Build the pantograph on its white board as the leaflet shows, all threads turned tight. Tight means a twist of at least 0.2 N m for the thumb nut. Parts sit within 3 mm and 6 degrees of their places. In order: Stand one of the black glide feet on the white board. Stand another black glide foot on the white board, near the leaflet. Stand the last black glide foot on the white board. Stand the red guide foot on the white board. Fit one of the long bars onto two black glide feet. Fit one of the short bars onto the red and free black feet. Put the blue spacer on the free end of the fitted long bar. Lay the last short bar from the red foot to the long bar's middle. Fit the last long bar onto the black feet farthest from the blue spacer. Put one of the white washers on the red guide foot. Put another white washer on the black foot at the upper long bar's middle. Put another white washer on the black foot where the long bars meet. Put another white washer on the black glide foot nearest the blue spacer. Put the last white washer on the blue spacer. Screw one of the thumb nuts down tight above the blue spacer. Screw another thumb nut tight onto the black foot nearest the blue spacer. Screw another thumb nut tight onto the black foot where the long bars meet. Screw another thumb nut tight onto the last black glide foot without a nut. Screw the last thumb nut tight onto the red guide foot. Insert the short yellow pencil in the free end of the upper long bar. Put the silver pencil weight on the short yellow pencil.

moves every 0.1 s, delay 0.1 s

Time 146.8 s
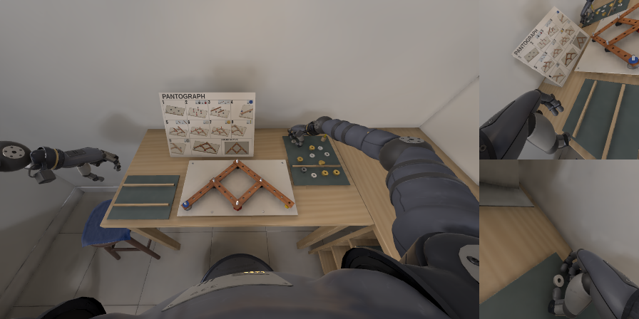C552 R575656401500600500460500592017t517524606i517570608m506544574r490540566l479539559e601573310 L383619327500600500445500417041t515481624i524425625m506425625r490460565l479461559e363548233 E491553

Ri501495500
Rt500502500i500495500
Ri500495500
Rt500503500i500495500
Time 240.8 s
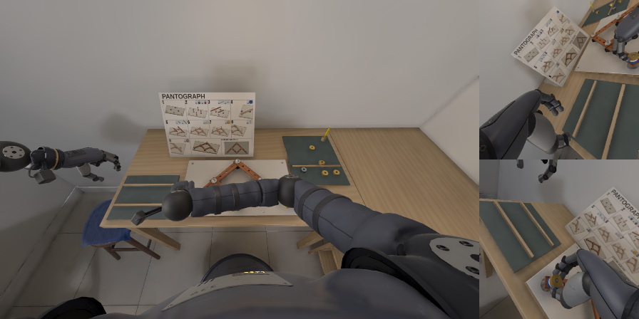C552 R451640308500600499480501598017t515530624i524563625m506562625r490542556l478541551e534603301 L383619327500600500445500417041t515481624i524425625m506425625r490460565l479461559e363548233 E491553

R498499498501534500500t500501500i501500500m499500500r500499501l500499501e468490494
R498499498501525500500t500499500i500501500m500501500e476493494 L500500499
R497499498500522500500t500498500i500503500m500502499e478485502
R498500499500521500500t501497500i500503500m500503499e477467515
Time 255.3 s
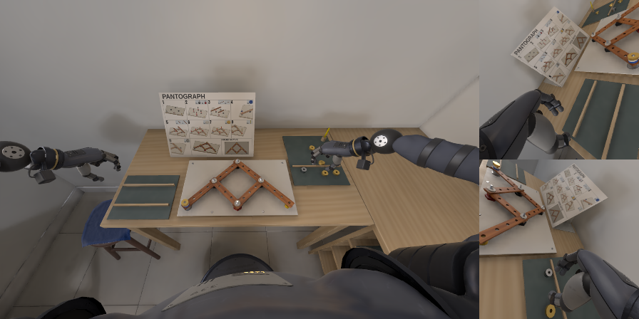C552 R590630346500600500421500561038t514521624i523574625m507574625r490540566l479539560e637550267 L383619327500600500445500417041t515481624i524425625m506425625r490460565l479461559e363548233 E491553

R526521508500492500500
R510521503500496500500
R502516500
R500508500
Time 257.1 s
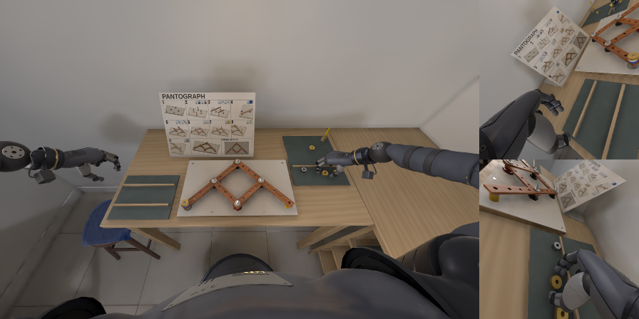C552 R600651349500600500415500553038t514521624i523574625m507574625r490540566l479539560e633555277 L383619327500600500444500417041t515481624i524425625m506425625r490460565l479461559e363548233 E491553

hold
Rt501505500i500497500m500496500
Rt501512500i500489500m500488500
Rt500512500i500489500m500488500
Rt500506500m500496500
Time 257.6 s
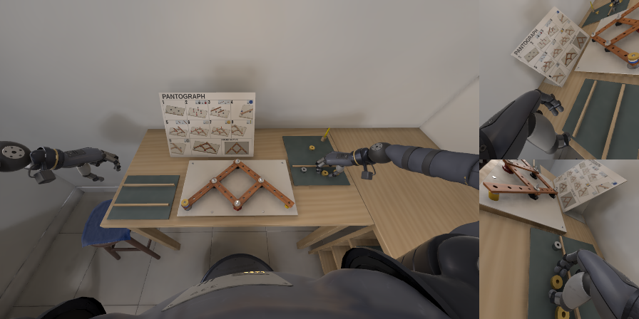C552 R600651349500600500415500553025t515527624i524568625m507567626r490540566l479539560e633555277 L383619327500600500445500417041t515481624i524425625m506425625r490460565l479461559e363548233 E491553

Rt501508497i500498499m499497498r500500498l500500499
Rt502519493i499495497m499492495r500500497l500500497
Rt503526490i498490496m499488494l501500497
Rt502523491r500500497
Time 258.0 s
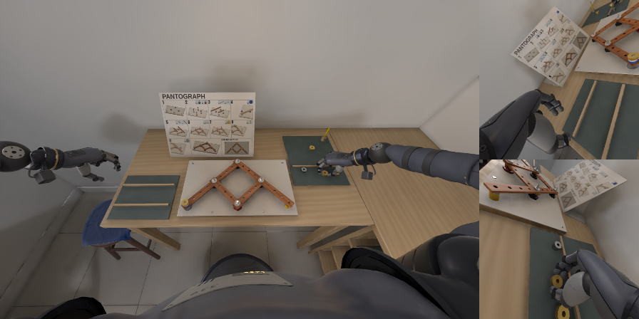C552 R600651348500600500415500553018t516531623i524565625m506565625r491540564l479539558e633555277 L383619327500600500445500417041t515481624i524425625m506425625r490460565l479461559e363548233 E491553

R500500500t502523491i498487496m500487495r500500497l501501497
Rt501519493i499489497m500489496
Rt500514496i499491498m501491497r499500497
R500499500i499492498r499500497l500500498
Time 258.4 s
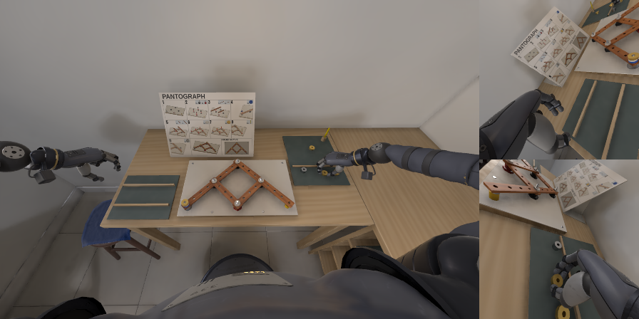C552 R600651348500600500415500553017t516532623i524565625m505564625r491540561l479540555e633555277 L383619327500600500445500417041t515481624i524425625m506425625r490460565l479461559e363548233 E491553

R500495500l500500498
R500489500t500516495r500501497l500500498
R498478500500499500500
R494469499500498500500l500501499
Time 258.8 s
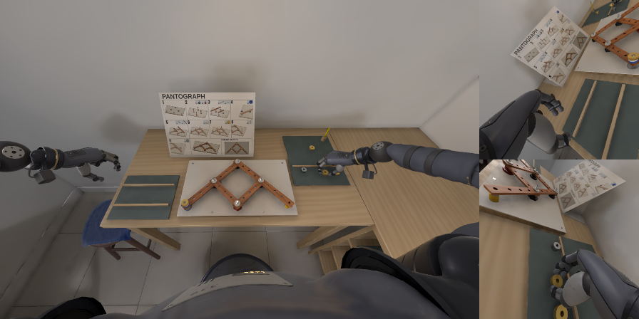C552 R599648348501600500415500553018t515531624i524564625m507564625r490541558l479540552e634553275 L383619327500600500445500417041t515481624i524425625m506425625r490460565l479461559e363548233 E491553

R481465497500494500500
R467467496500489500500r500501499l500501499
R455478496500486500500t501518494l500501499
R448490495499484500500t501520493i498491497m499489496r500501499e493496521
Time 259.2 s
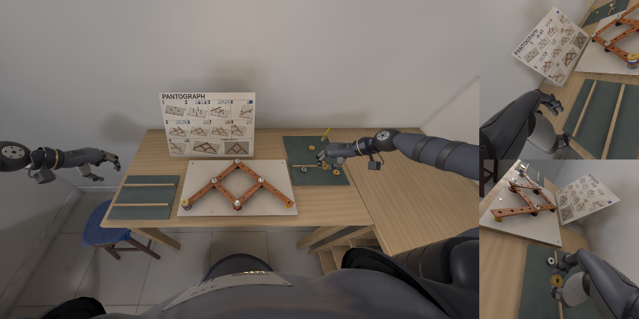C552 R589634347501600501409500542018t515531624i524564625m507565625r490542557l478541551e634551274 L383619327500600500445500417041t515481624i524425625m506425625r490460565l479461559e363548233 E491553

R446496494499483501500t502523491i498489496m499488495r500501499e489497527
R446497494500482501500e486500529
R445498493500482500500e483501532
R445498493500482500500t501515495i499493498m500491497e480499534
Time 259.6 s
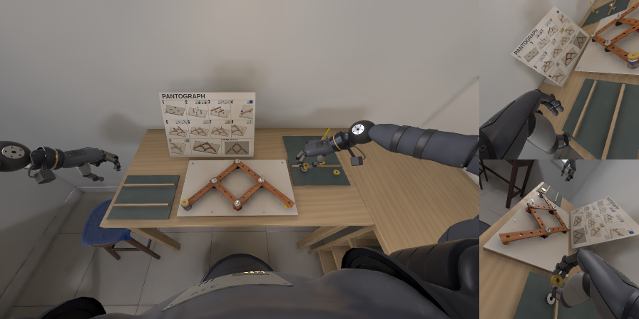C552 R565632344500600500401500517017t515532623i524564624m506564625r490543556l478542551e628550286 L383619327500600500444500417041t515481624i524425625m506425625r490460565l479461559e363548233 E491553

R446498494500483500500e477498535
R446497494500483500500 Le500499500
R445497494500483501500
R445498494500483501500
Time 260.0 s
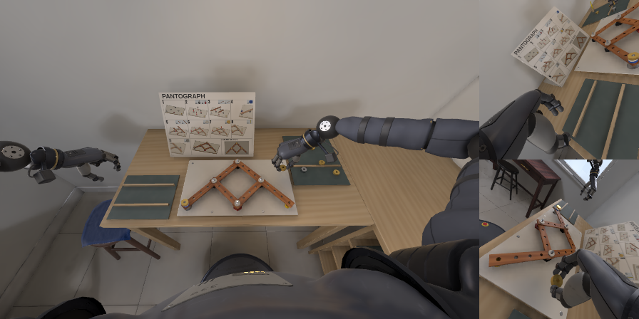C552 R540631341501600500401501490018t515532623i524564625m506565625r490543556l478542551e616550302 L383619327500600500445500417041t515481624i524425625m506425625r490460565l479461559e363548233 E491553

R446498493500483500500t501517495i498492498m500490496
R446497494500482500500t500515495m500491496e460503531
R446498494500483501500e455502530
R446498494500483501500t501517494 Le501499501
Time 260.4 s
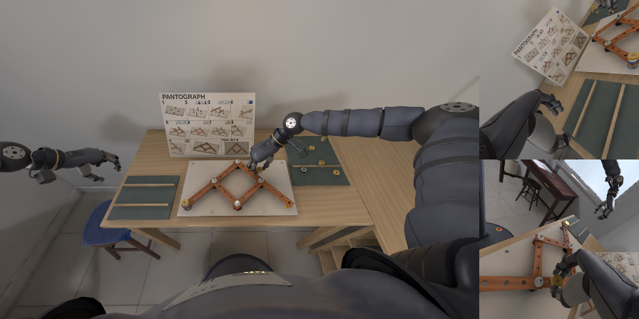C552 R516630339500600500407500463018t515531624i524564625m506564625r490543556l478542551e598551317 L383619327500600500445500417041t515481624i524425625m506425625r490460565l479461559e363548233 E491553

R446497494500483500500t501520493i498490497m500489496
R446497494500483500500t501523491i498489496m500488495
R446498493500483500500t501524491i498488496
R448499494501483501500e444508511
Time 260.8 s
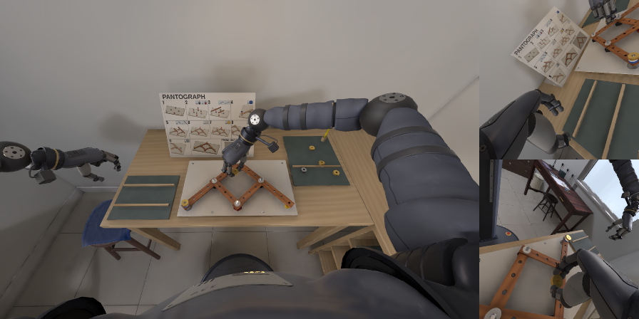C552 R492629336500600500420500440017t515532623i523564625m506564625r490543556l478542551e574555325 L383620327500600500444500417041t515481624i524425625m506425625r490460565l479461559e363548233 E491553

R460501495501487501500
R473502497500492500500
R486503498500495500500t502520493i499490497m500489495
R495504499t501515495i499493498m500491497
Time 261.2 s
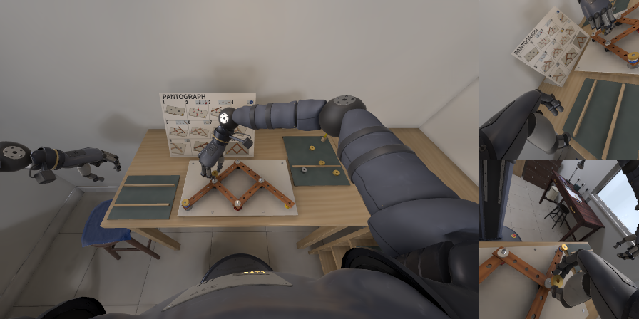C552 R476630334500600500432500427017t515532624i523564625m506564625r490543556l478542551e559558327 L383620327500600500444500417041t515481624i524425625m506425625r490460565l479461559e364548233 E491553

hold
R500501500
hold
hold
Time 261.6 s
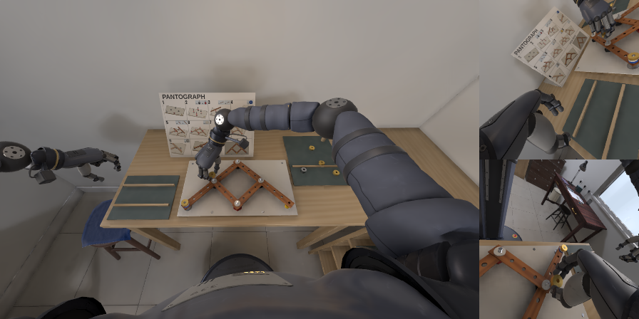C552 R475631334500600500433500426018t515531623i524564625m506565625r490543556l478542551e558558327 L383620327500600500444500417041t515481624i524425625m506425625r490460565l479461559e363548233 E491553

hold
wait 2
R501506500
R502512499
R502512499
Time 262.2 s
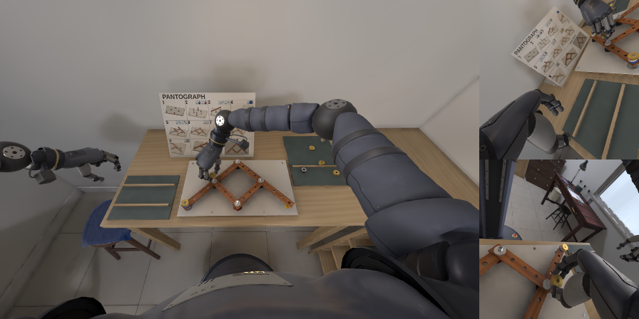C552 R475634334500600500433500426018t515531623i524564625m506565625r490543556l478542551e558560326 L383620327500600500445500417041t515481624i524425625m506425625r490460565l479461559e363548233 E491553

R501509500499498500500
R500505500499492500500
R500503500500485500500e483502500
R500503501500482500500
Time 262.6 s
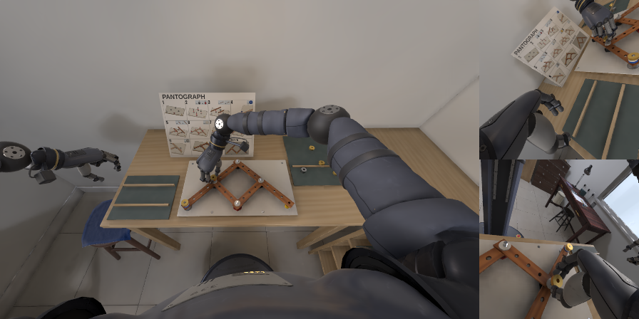C552 R476637334500600500442500418018t515531623i524564625m506565625r490543556l478542551e554562326 L383619327500600500445500417041t515481624i524425625m506425625r490460565l479461559e363548233 E491553

R499502500500482500500
R500502500500482500500
R500501500500482500500i498492498m501491496
R500501500500482500500
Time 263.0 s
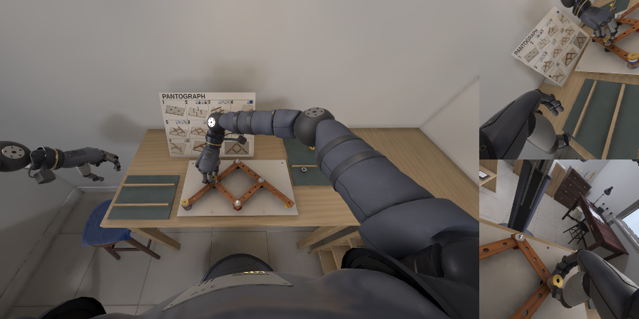C552 R475637334500600499467499406018t515531623i524564625m506565625r490543556l478542551e546564325 L383619327500600500445500417041t515481624i524425625m506425625r490460565l479461559e363548233 E491553

R500502500501483500500
R500501500500490499500e488498497
R500500500500497499500
hold
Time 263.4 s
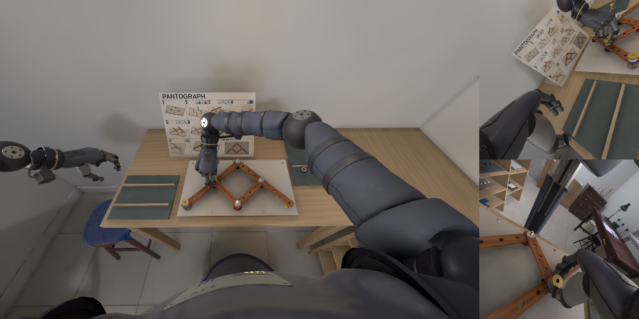C552 R476638334500600499483500401018t515531624i523564625m507565625r490543556l478542551e540564324 L383619327500600500445500417041t515481624i524425625m506425625r490460565l479461559e364548233 E491553

hold
Rt502517495i498491497m499490496
Re502508499
Rt502518494i499490497e505515497
